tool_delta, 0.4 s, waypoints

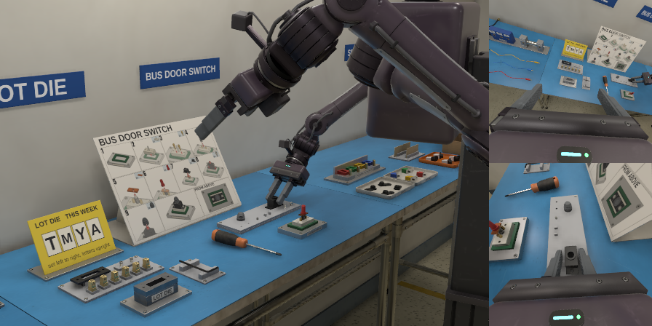R 92 573 1702, -49 67 -55, -75 0 66, 32. L -28 182 942, -55 64 53, 59 -16 79, 110. Base. Camera 1510, 0 26 97, 100 0 0

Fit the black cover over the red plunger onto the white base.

R498500501500500500468 L500500500500500500500 B500500500
